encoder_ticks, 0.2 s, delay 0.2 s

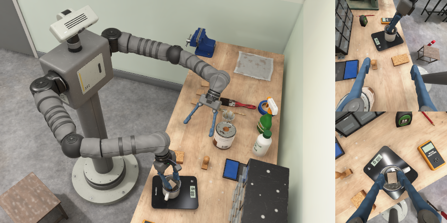R joints 92 29 -91 71 -131 93 -158, 727 -198 118, 34 -4 -94, -11 -99 0, 40. L joints 86 22 -69 49 -99 100 -94, 701 72 204, 0 -67 -74, -100 0 -1, 124. Camera 1019 -750 1344, -33 55 -76, 84 55 3
3098,2374,1009,2856,558,3101,255,40,3031,2294,1266,2604,917,3189,977,124

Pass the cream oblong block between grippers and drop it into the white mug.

3120,2377,1007,2865,565,3122,249,40,3031,2294,1266,2604,917,3189,978,124
